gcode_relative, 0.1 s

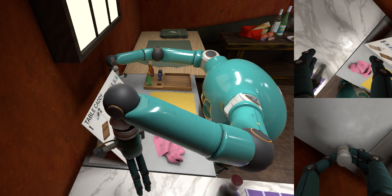R 679 -189 45, -1 1 -100, -58 81 1, 26, tips 0 -21 145, 12 22 147, -12 21 147. L 498 468 267, 0 -1 -100, 47 -88 1, 126, tips 0 75 145, 12 -74 147, -12 -74 147. Base. Camera 431 733 711, 5 -79 -61, -100 -3 -4

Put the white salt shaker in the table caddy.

T1 G91 G1 X0.0 Y0.0 Z0.0 A0.0 B0.0 C0.0 S10.9
